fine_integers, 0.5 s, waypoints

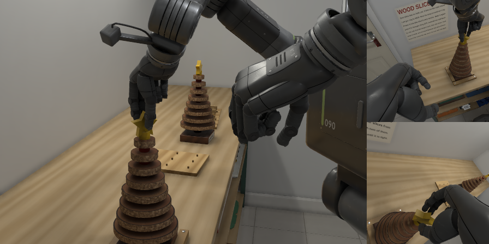R 478 -78 217, 0 0 -100, 14 -99 0, 23, tips 15 27 124, 23 65 125, 6 66 126, -10 41 60, -22 40 55. L 389 224 272, -18 -36 -91, -89 45 0, 20, tips 15 -22 124, 15 -71 126, 7 -43 74, -10 -40 66, -22 -39 60. Base. Camera 637 672 432, -29 -92 -27, -95 30 1
47839,-7823,21743,31293,2165,44,2347,1479,2731,12395,2310,6549,12512,592,6607,12554,-990,4117,6025,-2152,3988,5492,38880,22398,27228,14560,-23551,3075,1991,1525,-2229,12446,1532,-7118,12568,661,-4323,7418,-995,-3997,6597,-2151,-3905,5970,0,0,0

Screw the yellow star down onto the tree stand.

47866,-7805,23938,30838,5699,42,2404,1496,2717,12415,2390,6599,12510,590,6636,12552,-980,4005,6557,-2052,3788,5792,38883,22417,27220,14567,-23555,3062,1990,1524,-2229,12446,1532,-7117,12568,661,-4322,7417,-995,-3997,6595,-2151,-3905,5970,4,7,-1
